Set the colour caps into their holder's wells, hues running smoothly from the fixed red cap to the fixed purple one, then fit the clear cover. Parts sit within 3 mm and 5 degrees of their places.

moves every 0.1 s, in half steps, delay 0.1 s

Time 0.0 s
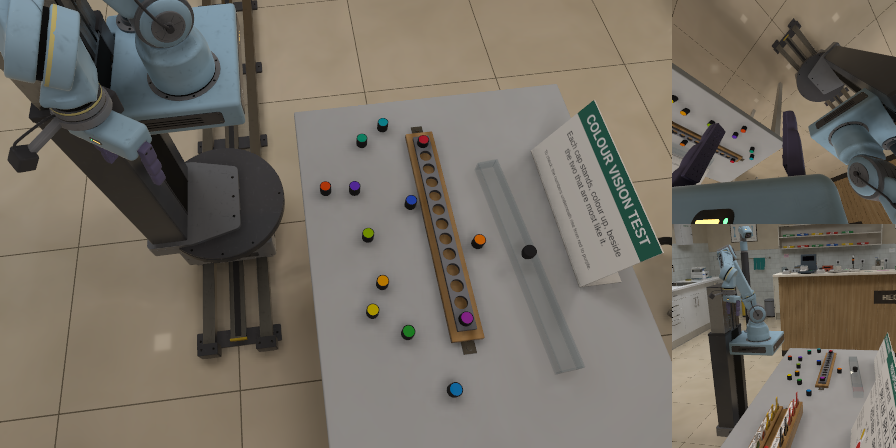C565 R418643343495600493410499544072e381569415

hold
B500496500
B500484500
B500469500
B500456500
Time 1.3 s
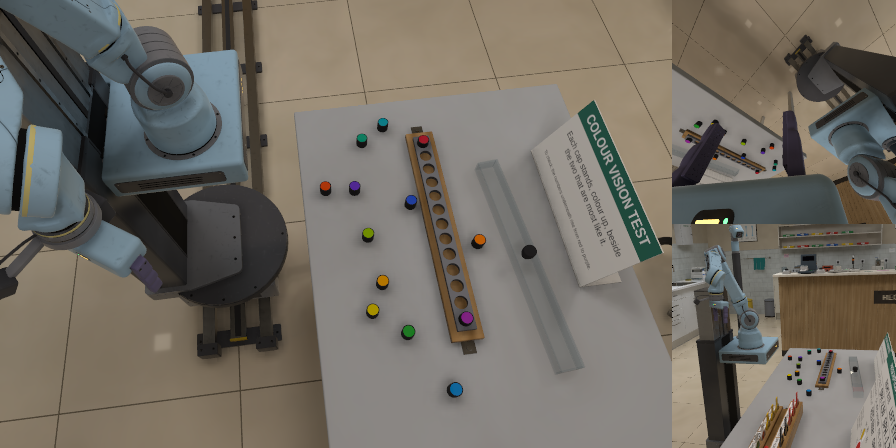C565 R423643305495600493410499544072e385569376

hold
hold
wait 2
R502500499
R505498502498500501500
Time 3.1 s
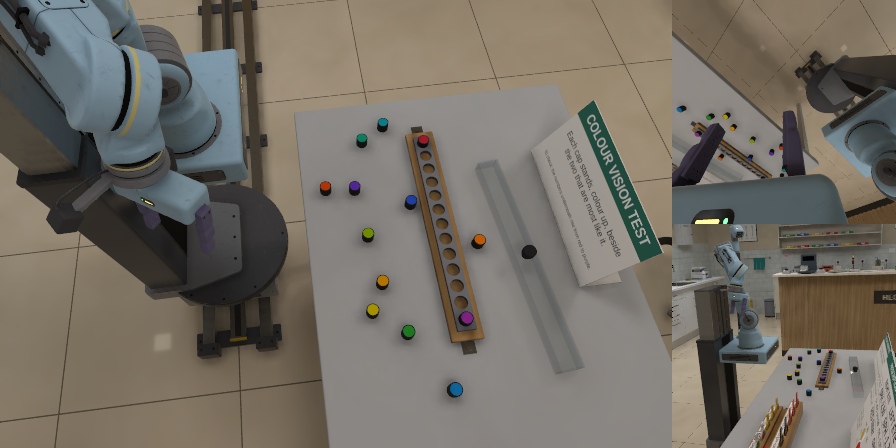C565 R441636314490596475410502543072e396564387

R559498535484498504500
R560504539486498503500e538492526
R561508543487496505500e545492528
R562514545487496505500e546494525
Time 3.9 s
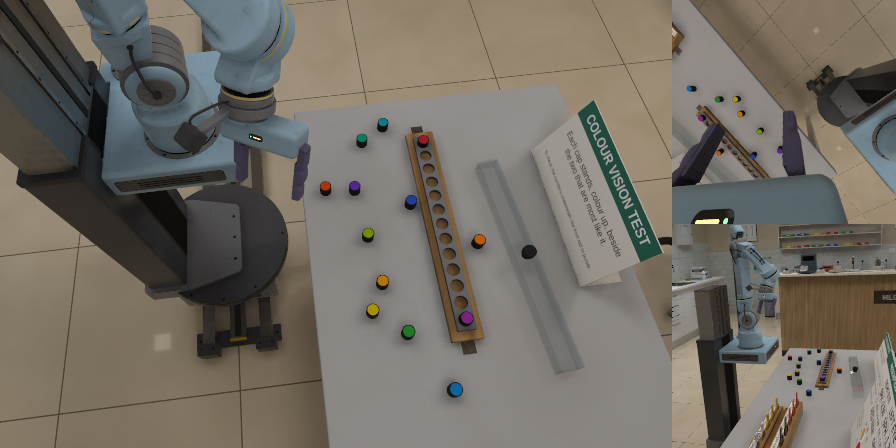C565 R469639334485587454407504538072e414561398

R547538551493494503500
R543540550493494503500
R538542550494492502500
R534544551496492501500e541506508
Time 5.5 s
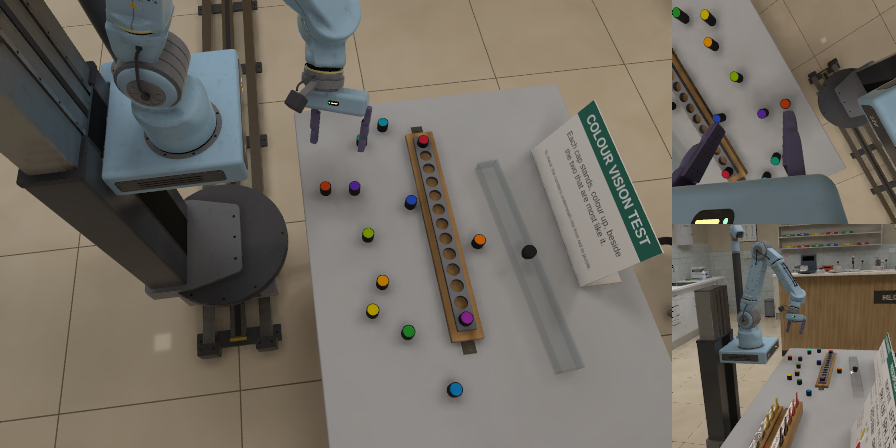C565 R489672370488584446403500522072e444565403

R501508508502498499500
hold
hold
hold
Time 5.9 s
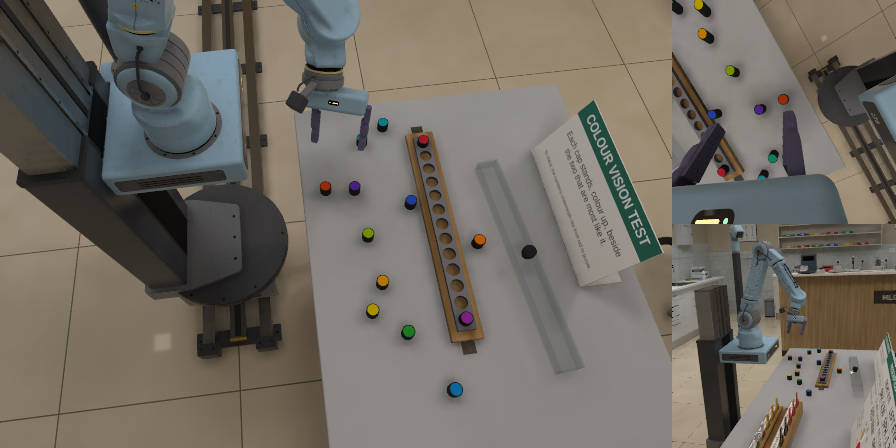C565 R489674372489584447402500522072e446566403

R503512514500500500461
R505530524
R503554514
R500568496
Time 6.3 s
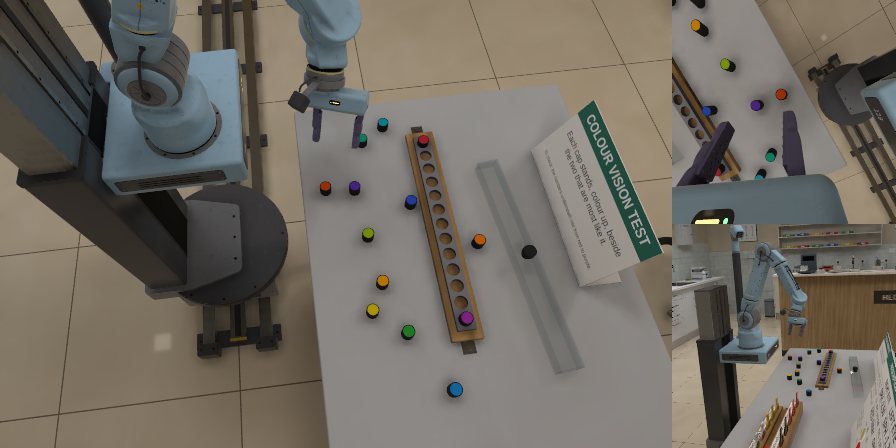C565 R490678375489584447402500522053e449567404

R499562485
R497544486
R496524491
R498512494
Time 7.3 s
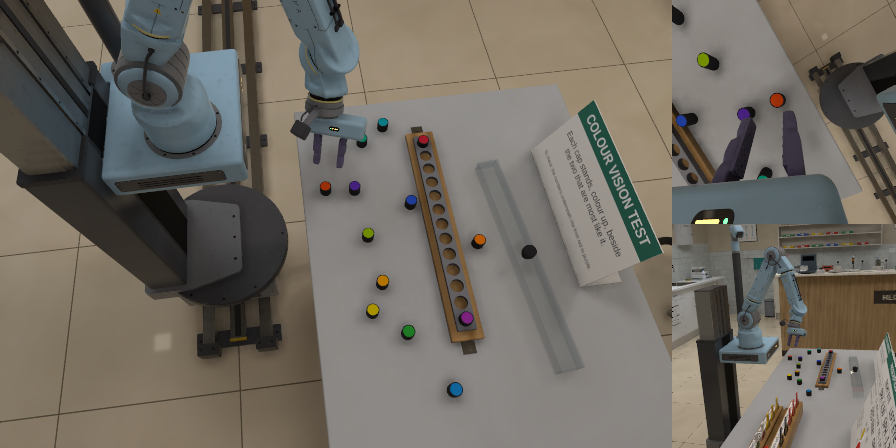C565 R489691372489584447402500522033e463573403

R498532490
R498546484
R495552481e551534489
R495544482
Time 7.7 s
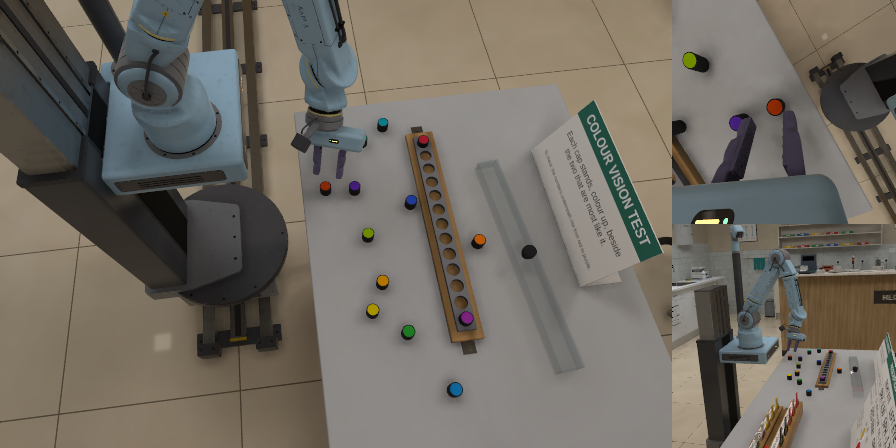C565 R488699369488584447402500522033e469577403

R497530486500500500500
R497516493
R498510494
hold
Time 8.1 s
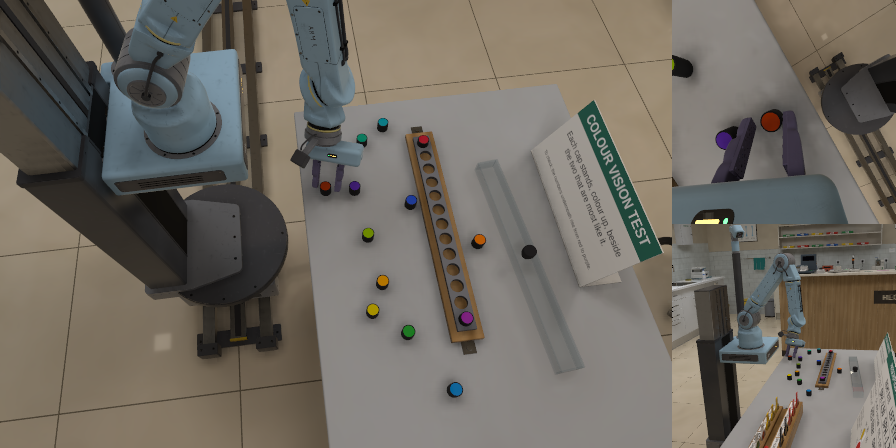C565 R488705367488584448402500522033e477582401

R499502498
hold
hold
hold
R500500500500500500467
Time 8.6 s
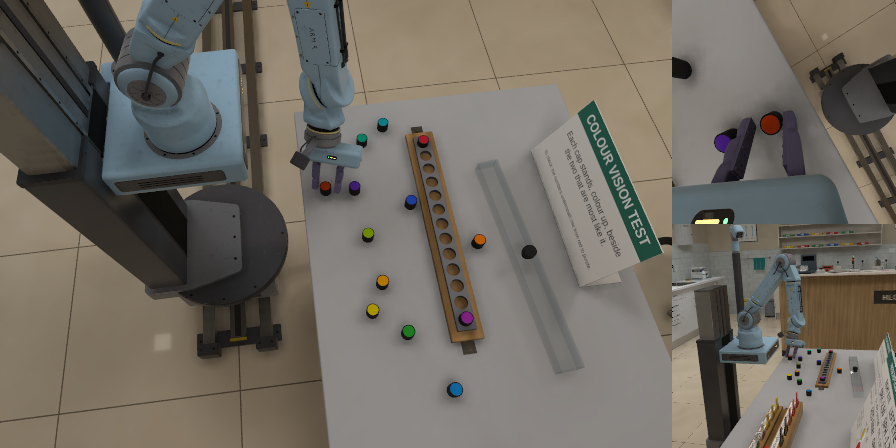C565 R488706366488584447402500522033e477583401

hold
hold
hold
hold
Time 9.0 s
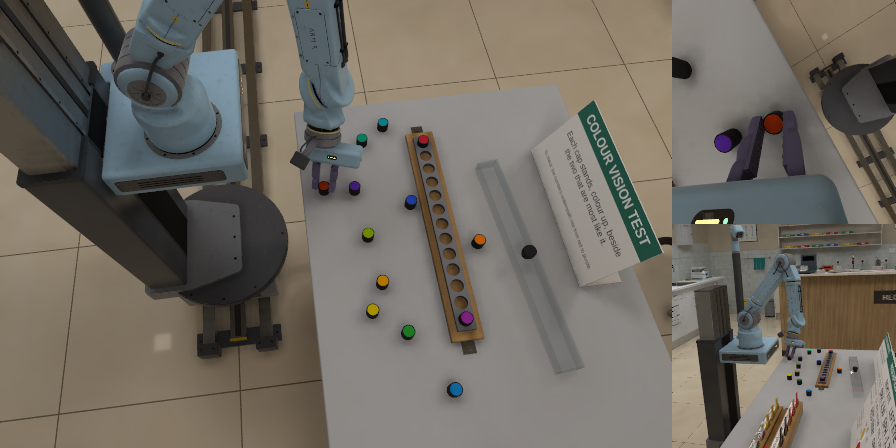C565 R488706366488584447402500522022e477583401

hold
R500492500
R500480500
R505466502500496500500
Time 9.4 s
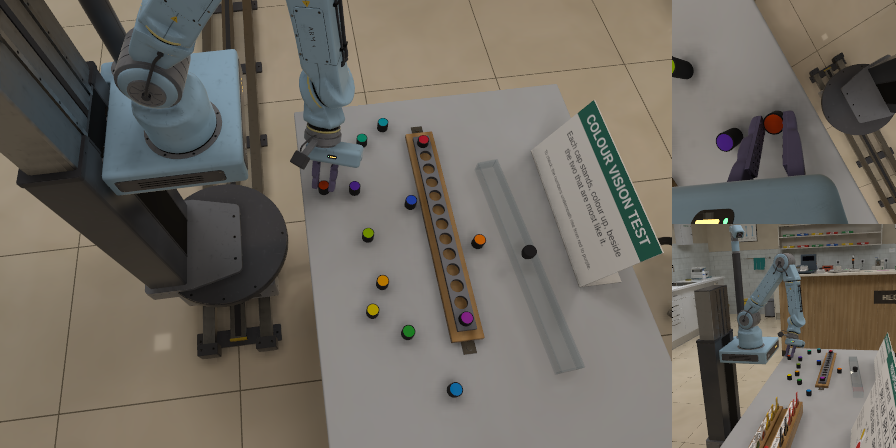C565 R488704366488584447402500522021e477582401

R514454503500488500500
R533450507500478500500
R554452513500470500500
R567462517500468500500
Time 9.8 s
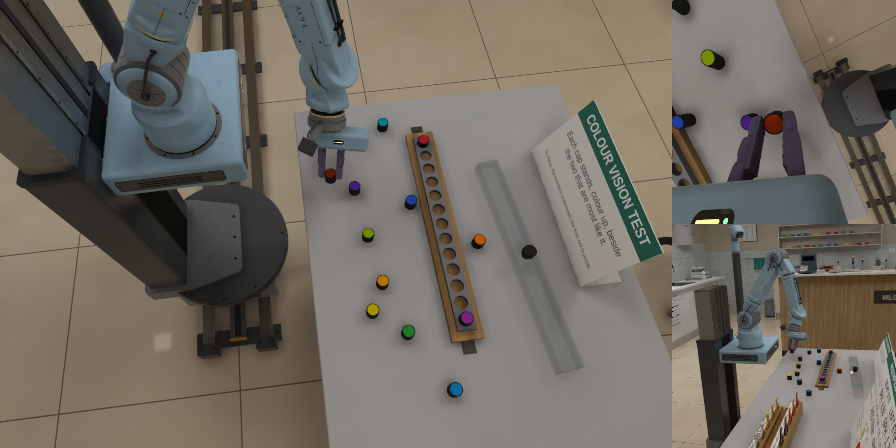C565 R493694368495584447400500509021e467576401

R571474518500468500500
R571482518500466500500
R571488518500466500500
R571492518500466500500
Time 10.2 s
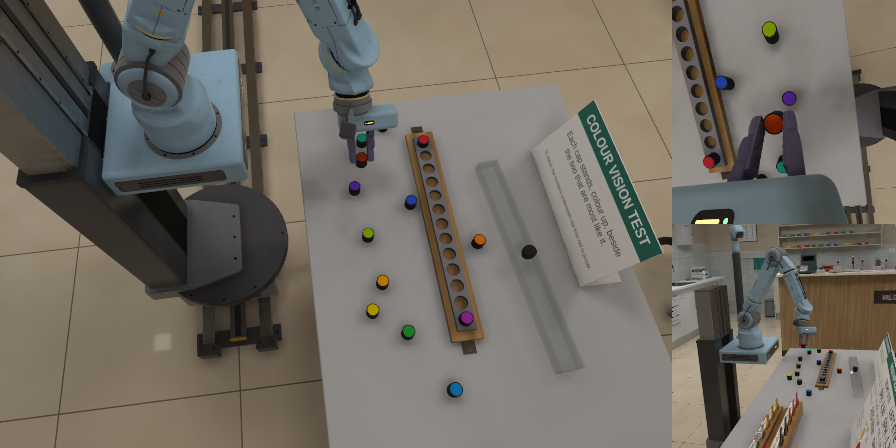C565 R508689372508584447401500484021e464574403

R571496518500464500500
R571500518499464498500
R572502520499466498500
R577508522500466500500
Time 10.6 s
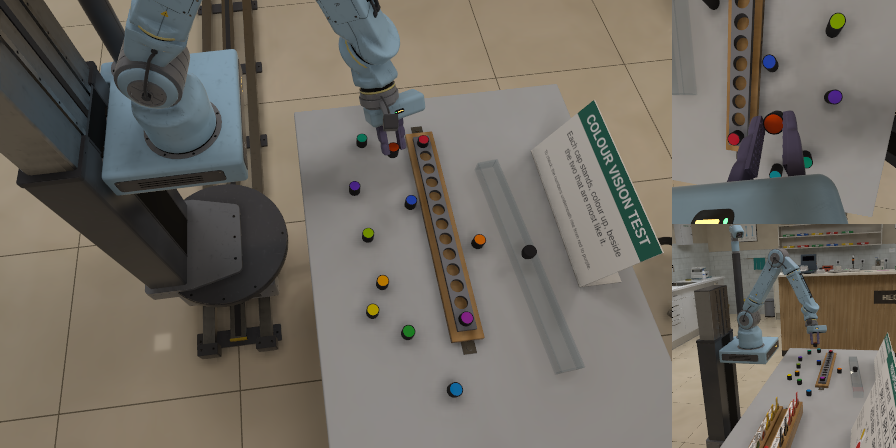C565 R524688376522584451409500459021e468576403

R579512521500466500500
R569522519500470500500
R545530513500480500500
R522526507502490499500
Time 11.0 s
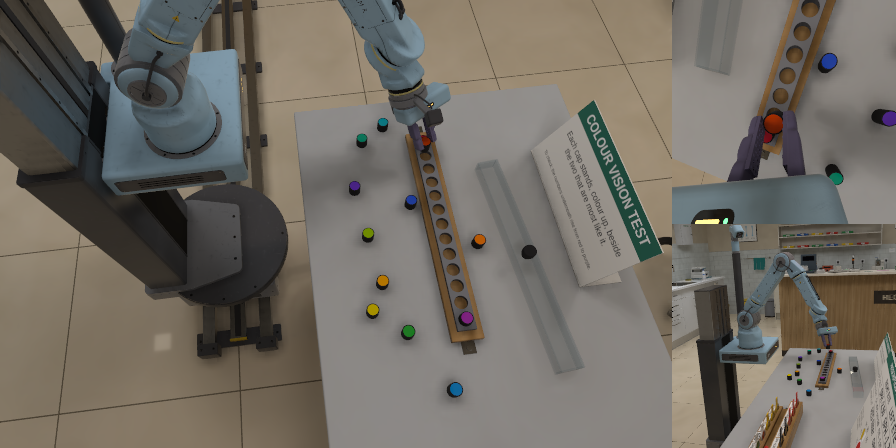C565 R540692380532584457421499439021e475581403

R507516502
R500508500
R500504500
hold
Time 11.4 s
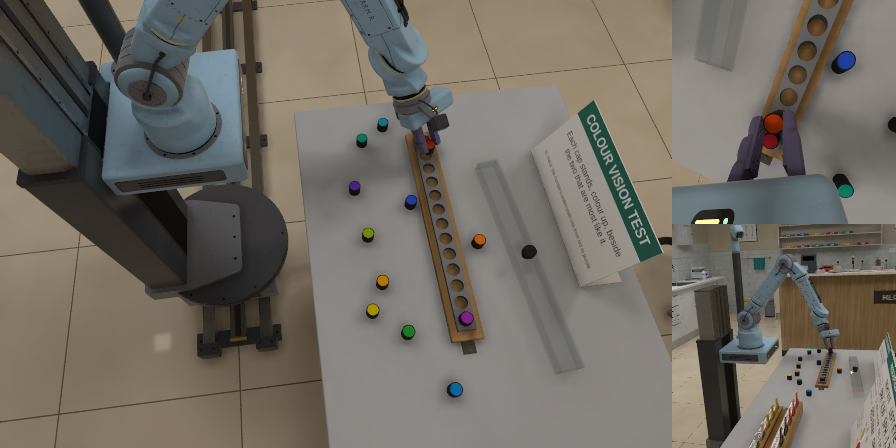C565 R541696381534585459423500437021e479584404

hold
R498516501
R497530503
R499528503
R498518501
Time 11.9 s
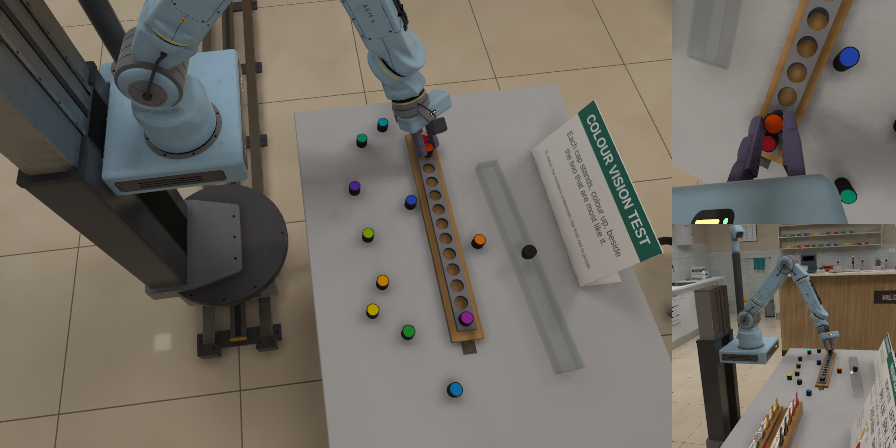C565 R541699381534585459423500437021e481586404

R500514500
R500514500
R500510500
hold
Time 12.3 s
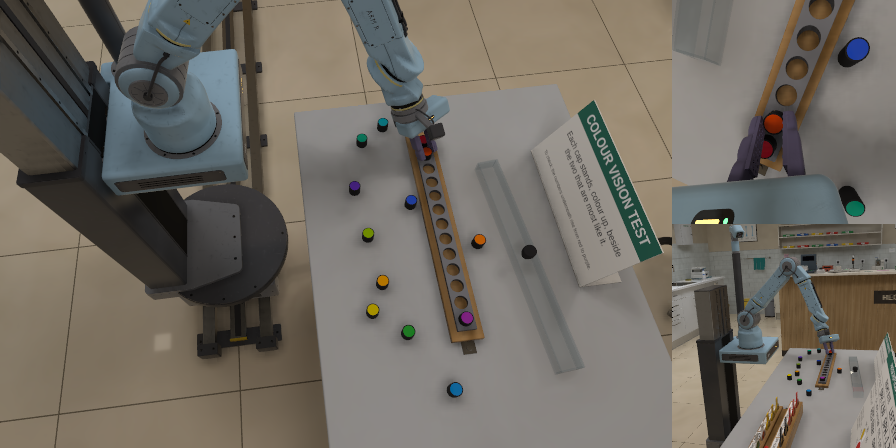C565 R541702381534585459423500437021e484588405

hold
R500502500498498501512
hold
R500500500500500500500
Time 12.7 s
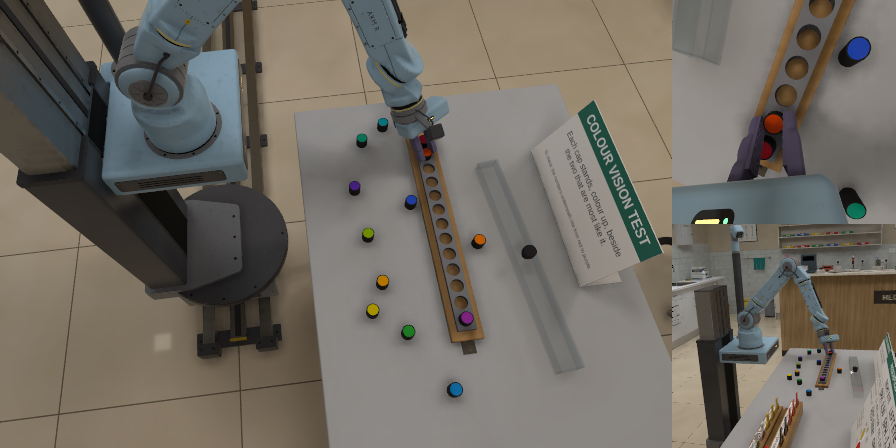C565 R541703381534584458423500436023e484588405

hold
R500498500
R500486500
R500472496
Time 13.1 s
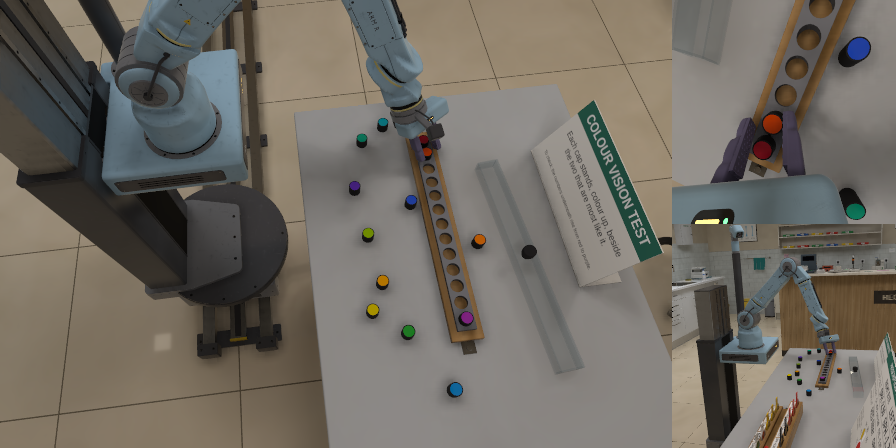C565 R541703381534584458423500436033e484588405

R508464476499502498500
R520466452
R529476425497504499500
R537484407495506498500
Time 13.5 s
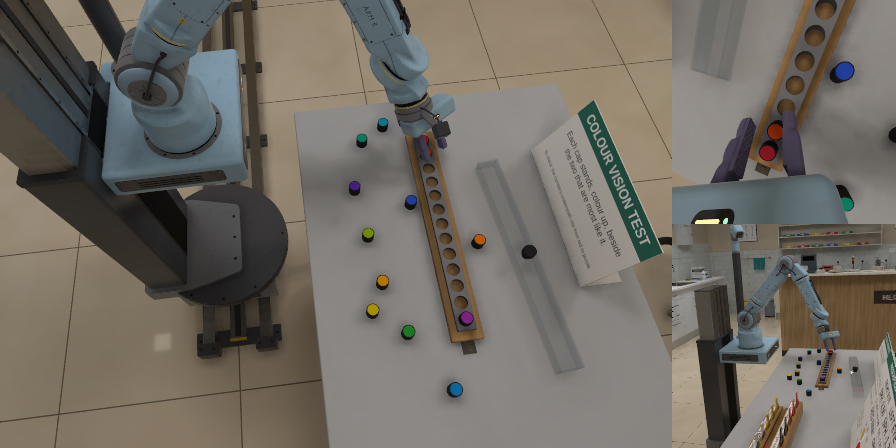C565 R543696376534584458422500437033e480585402

R539494401495506498500
R540498397494506496500
R538506398496504495500
R538514404497504497500
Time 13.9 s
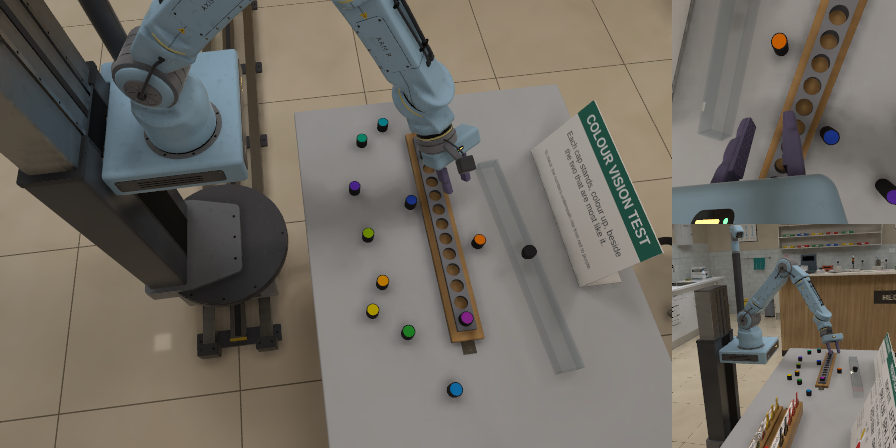C565 R552694355534582453419500441033e484589392

R531520424497504497500e523536453
R521522449
R512516476
R505510492
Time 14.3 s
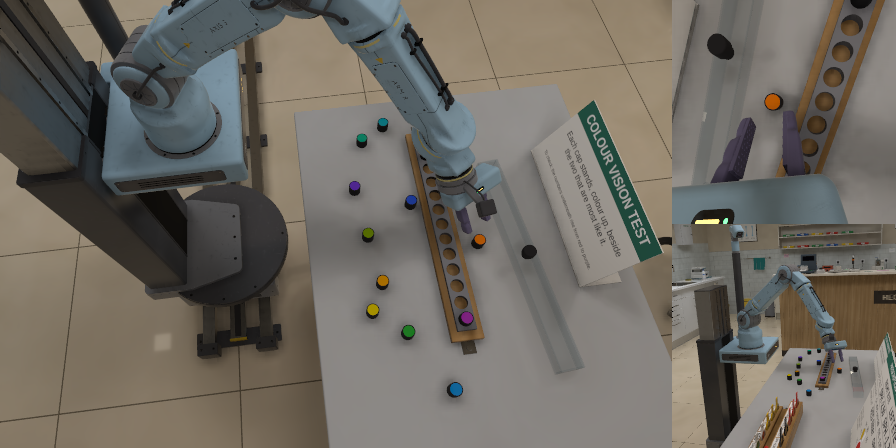C565 R558698338534580451418500443033e489597382

R501504497
hold
hold
hold
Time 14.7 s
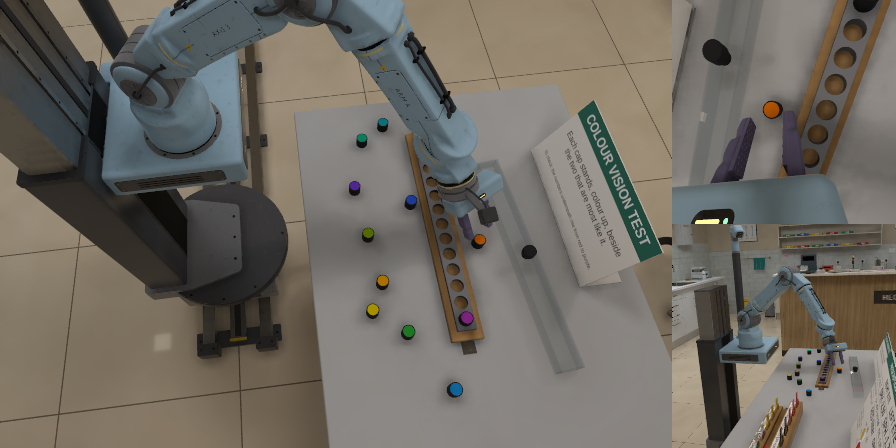C565 R559700337535580451418500443033e490598381

hold
hold
R501500502
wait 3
R506512498
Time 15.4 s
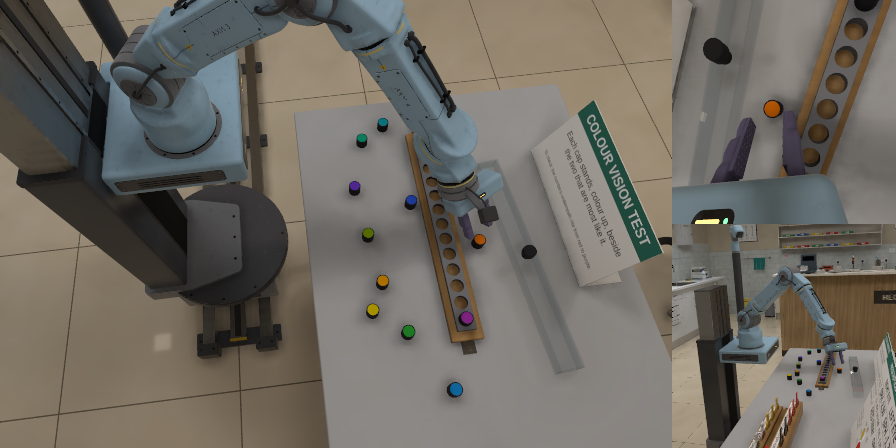C565 R559700337535580451418500443033e490598381

R510522494
R511526489
R507520491
R504514494
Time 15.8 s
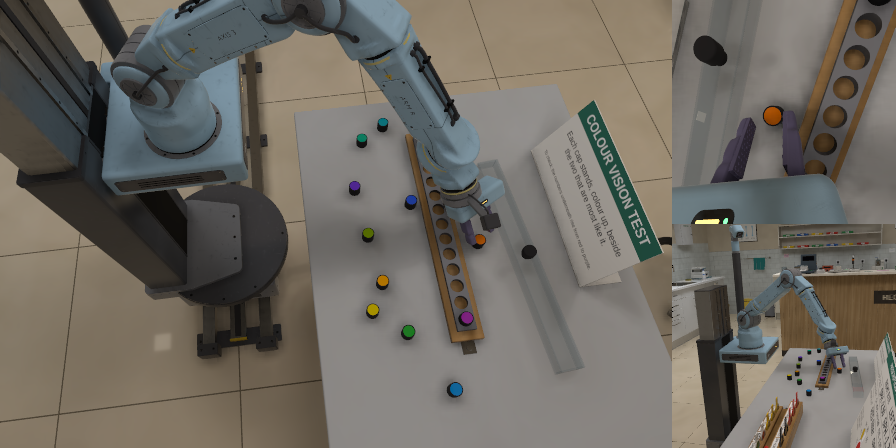C565 R561704335535580451418500443033e492602381

R505508496
R501504497
R499502498
hold
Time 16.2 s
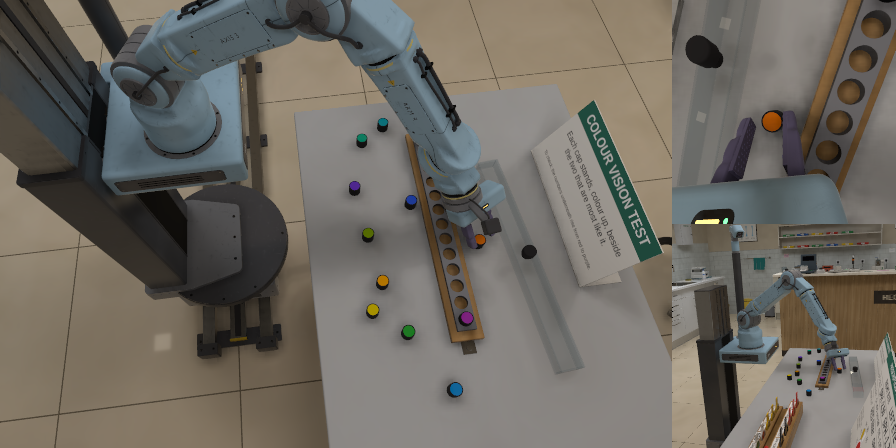C565 R562706335535580451418500443033e493604380

hold
R500500500498500501467
hold
R500502500500500500500
hold
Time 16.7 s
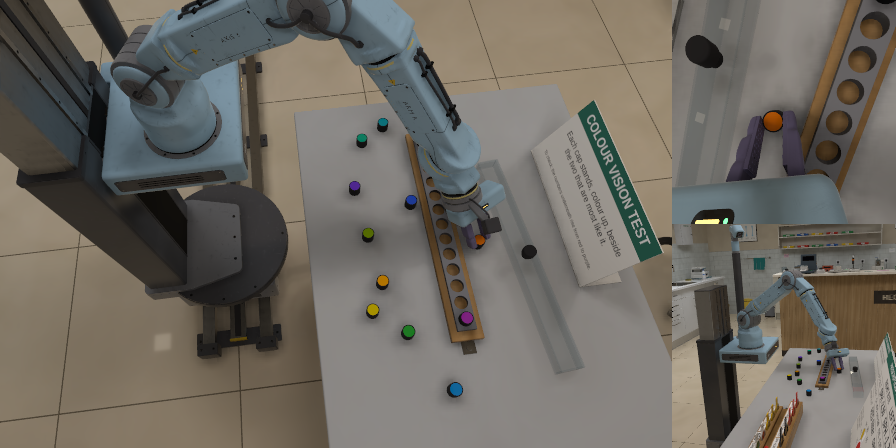C565 R562706335534580450418500443022e494604381

hold
hold
R500494500
R500482500
R499468503
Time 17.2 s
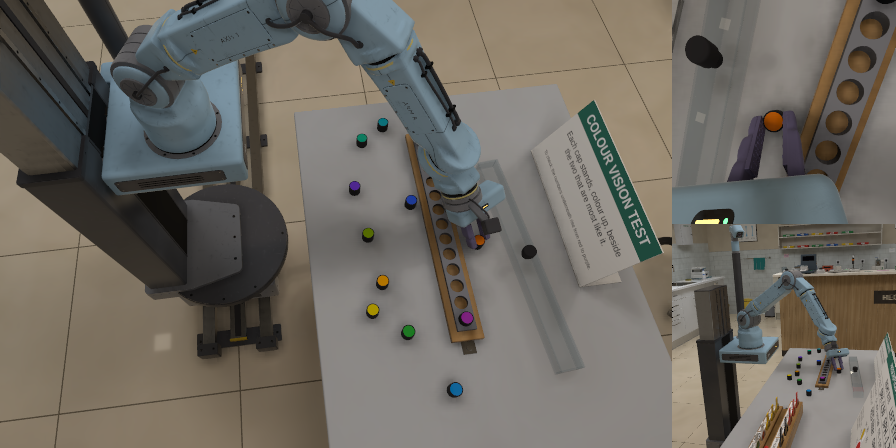C565 R562705335534580450418500443021e493603380

R495458510
R485456529500498500500
R473456553500496500500
R465464571500496500500
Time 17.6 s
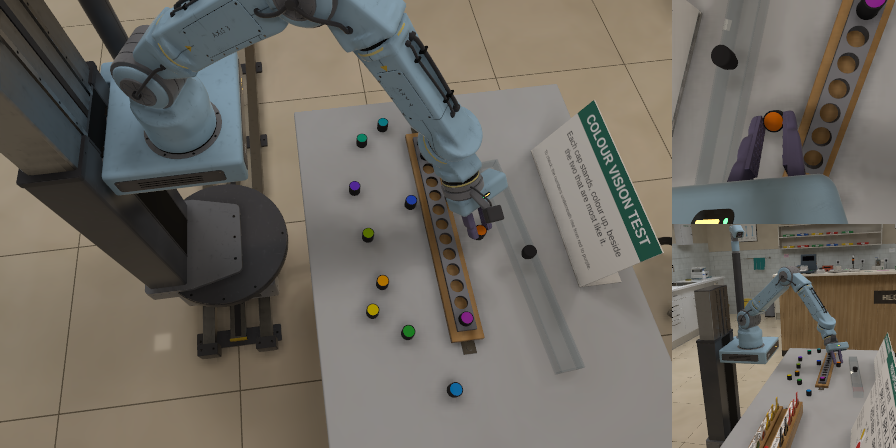C565 R560697338535580451418500442021e489597382

R462476579500496500500
R461488583500496500500
R457496585500496500500
R457504585501496502500e480478544
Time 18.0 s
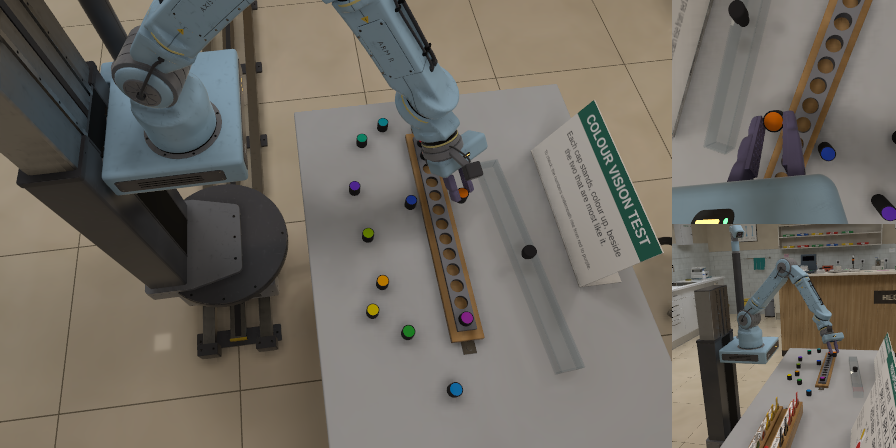C565 R552691354537580452421500439021e482588394

R459514582501496502500e486484537
R468522568e497496531
R482530541500498500500
R490528519
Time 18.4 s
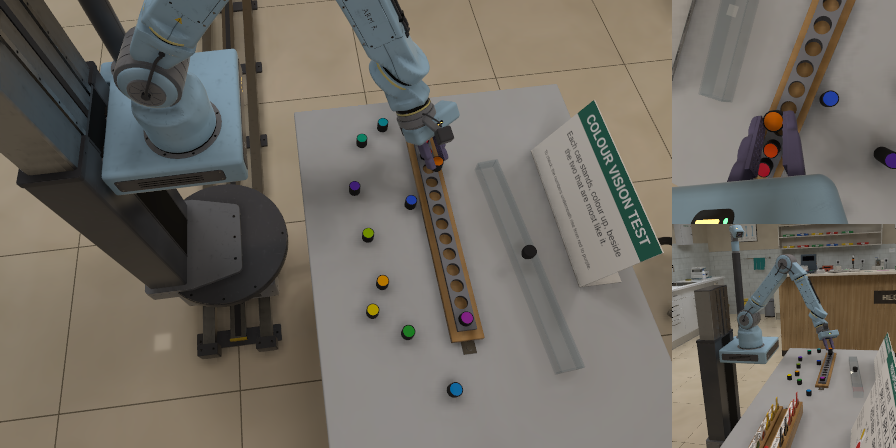C565 R543693372538580453422500437021e479584403

R498518505
R499508503
R500504500
hold
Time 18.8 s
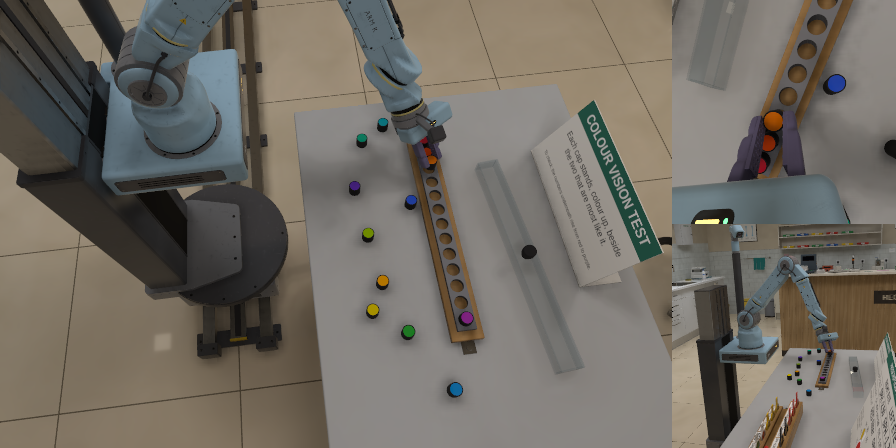C565 R542698374538580453423500437021e482586404

hold
hold
R500508500
R500514500
R500516500
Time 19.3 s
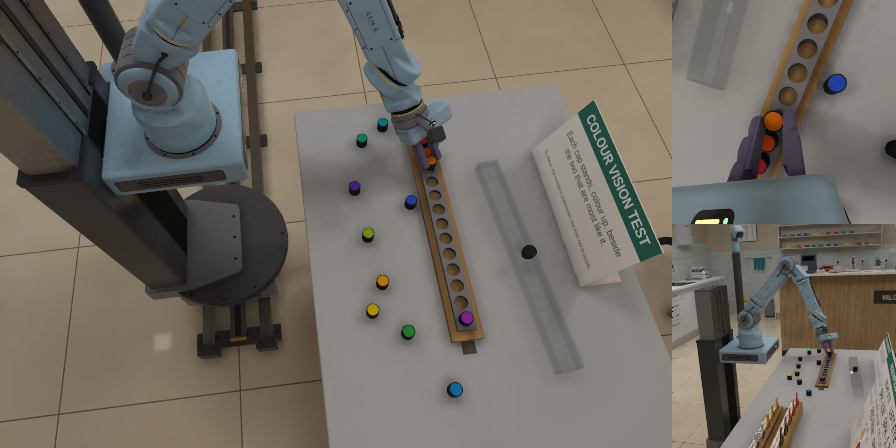C565 R542699374538580453423500436021e482587404

R500514500
R500512500
R500510500
R499506498
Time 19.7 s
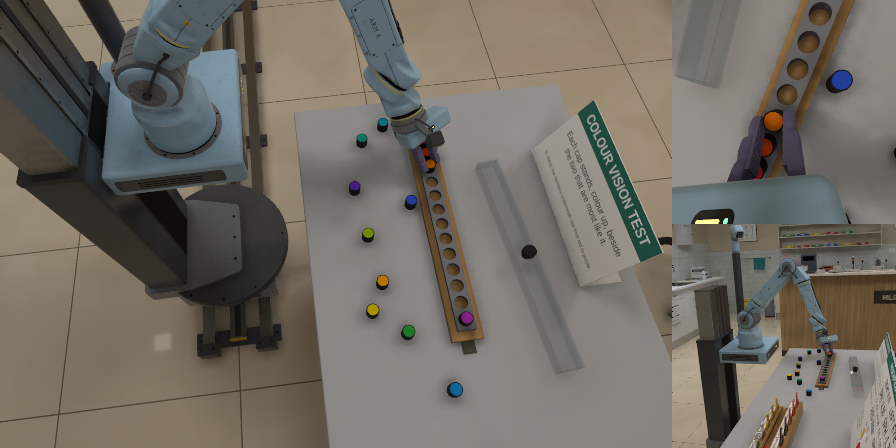C565 R542702374538580453423500436021e484589403

hold
hold
hold
R500502500500500500512
hold
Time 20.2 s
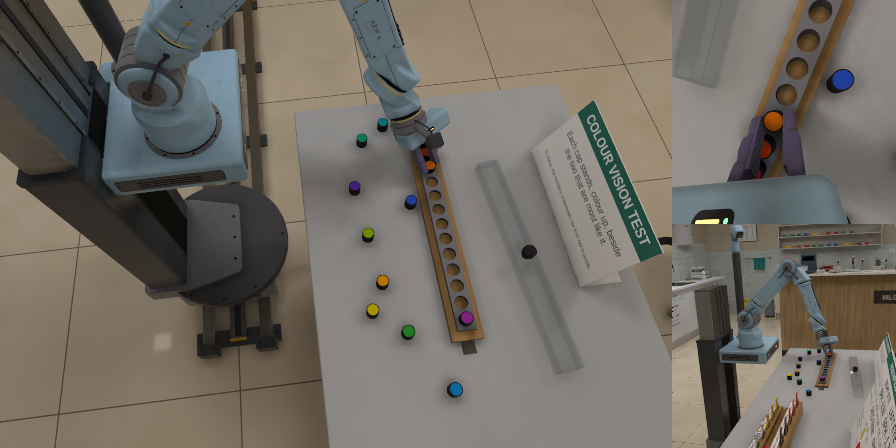C565 R542702374538580453423500437021e485589403

hold
hold
R500492500
R497480499
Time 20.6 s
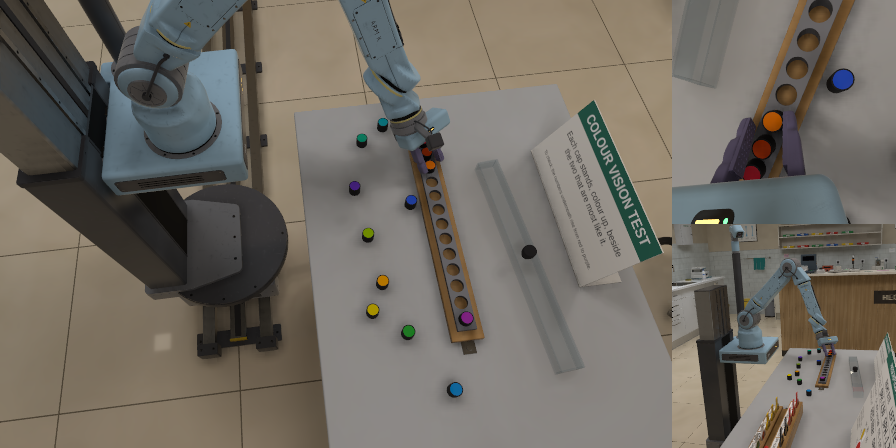C565 R542703374538580453423500436033e485589403

R495470491
R488466479500504500500
R475470458500506500500
R462476435500508500500
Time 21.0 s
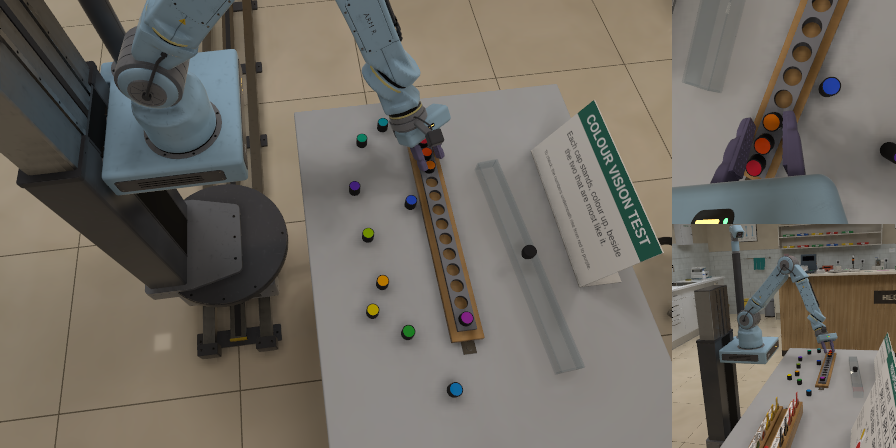C565 R540697372538580453422500437033e481585403

R453482417501512502500
R452490413503514501500
R452496413502514499500
R450500414500512500500
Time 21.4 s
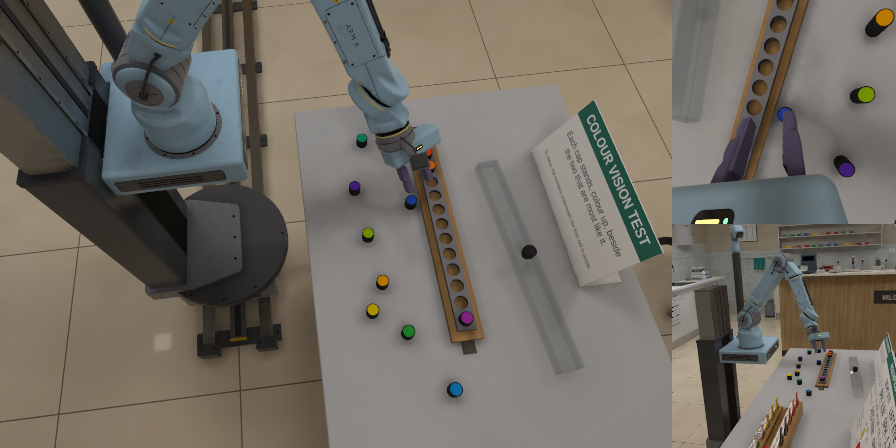C565 R531693355533580451417500444033e475581395

R450502414501512502500
R451504412501514502500
R455510415500512500500
R456516414500512500500
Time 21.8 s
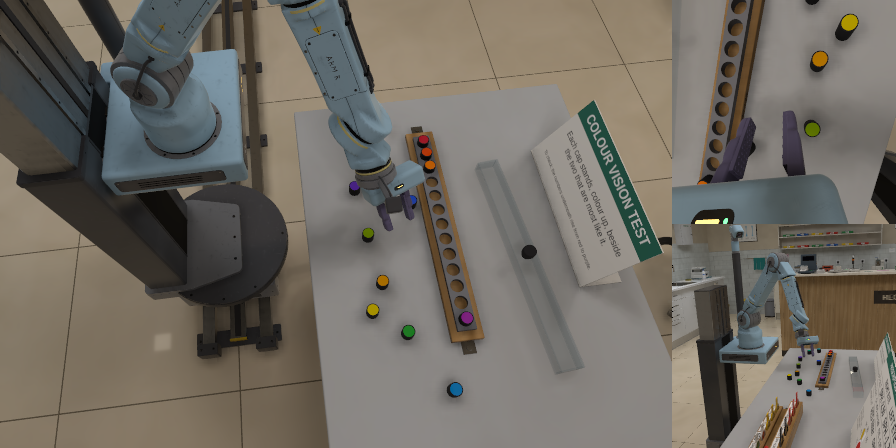C565 R521693336528581448412500452033e472581385

R465520426501510502500
R478524448501506502500
R489520470500504500500
R497512486
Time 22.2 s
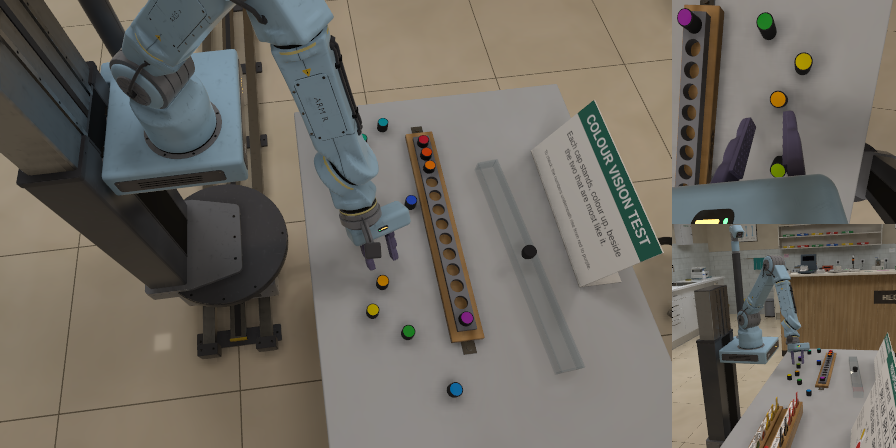C565 R513698320524581447409499459033e472585374

R501506497
R502504499
hold
hold
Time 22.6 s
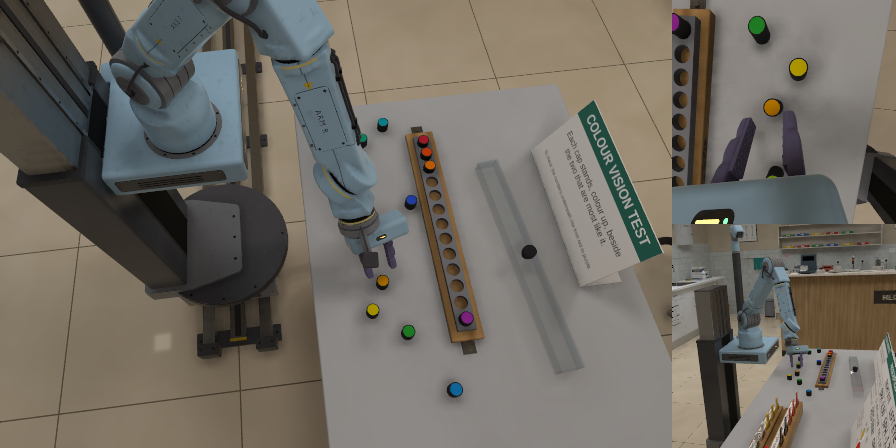C565 R513700318523581446409500460033e472586371

hold
R504510494
R508520486
R507524485
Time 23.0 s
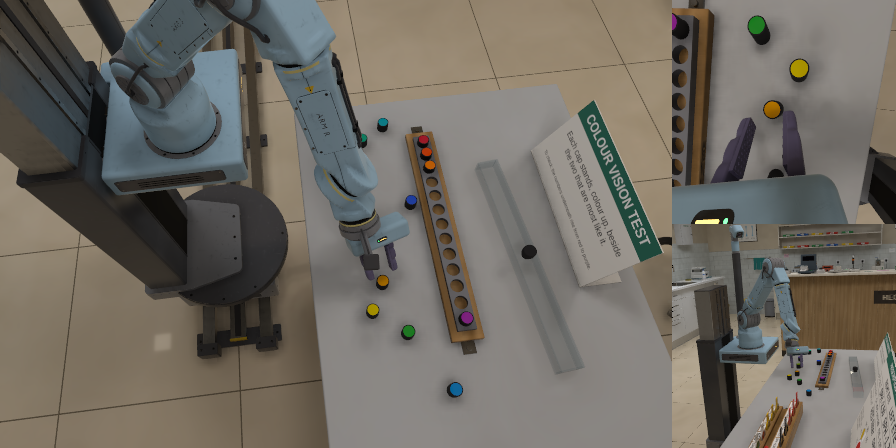C565 R514701318523581446409500460033e473587371

R506522487
R505516492
R502510495
hold
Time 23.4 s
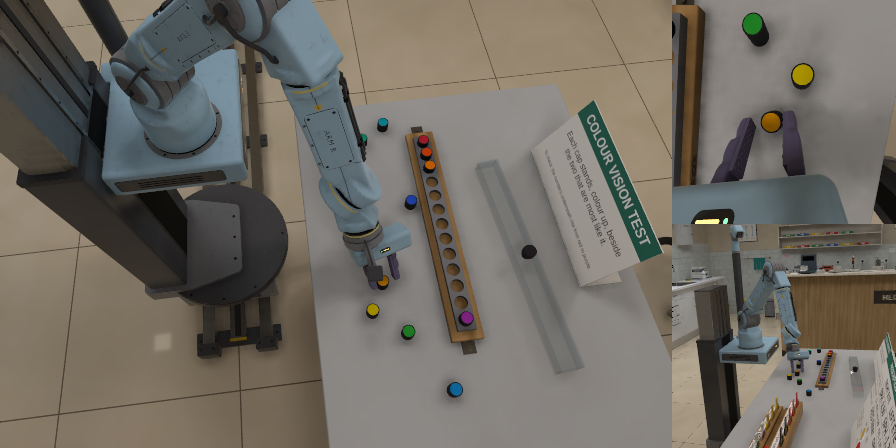C565 R515705315523581446409500460033e475591367

hold
R502502499
hold
R500500500
hold
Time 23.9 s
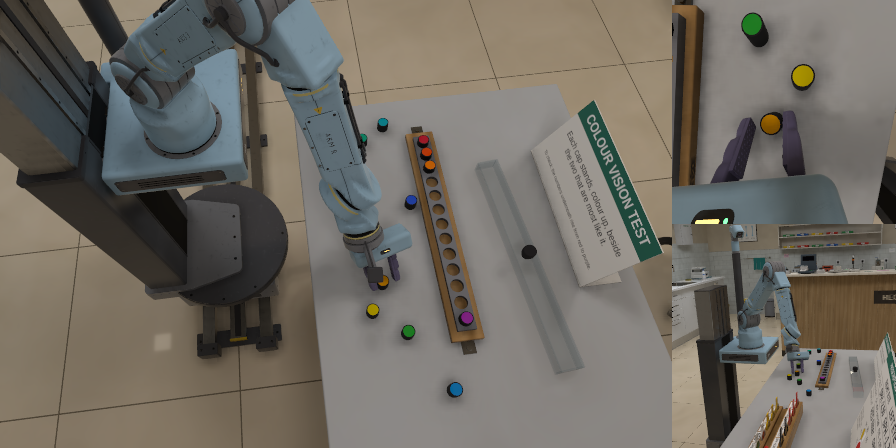C565 R515706315523581446409500460033e475591366

R500500500500500500467
hold
hold
hold
